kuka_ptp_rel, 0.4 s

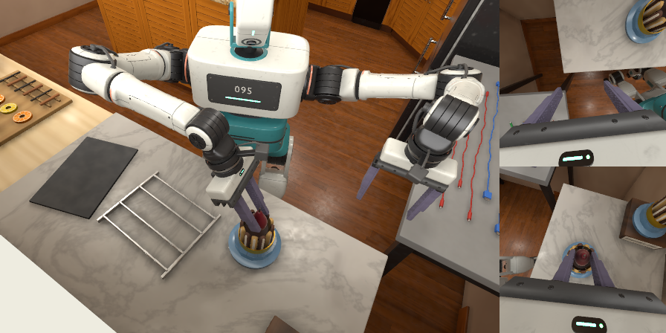R joints 118 13 -102 87 -60 60 -5, 472 95 1019, 12 44 -89, 96 -27 0, 38. L joints 141 65 -117 99 -67 107 14, 400 379 1055, 0 0 -100, -31 -95 0, 104. Torso joints 288. Base. Camera 812 98 1618, -63 -6 -77, -15 99 5

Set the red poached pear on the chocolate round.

R: PTP_REL {A1 -0.68, A2 0.08, A3 -0.56, A4 0.68, A5 -0.79, A6 -1.01, A7 0.32}
R: GRIP(35.0)
